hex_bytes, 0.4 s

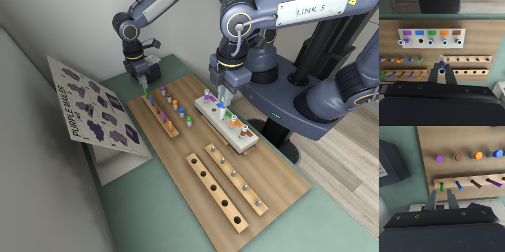R -207 491 586, 0 100 0, 55 0 -84, 26. L 86 384 378, 0 100 0, 47 0 -88, 16. Camera 611, -3 80 60, 100 4 0

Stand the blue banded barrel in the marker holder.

800800800800800800C449954258C8809801859E88
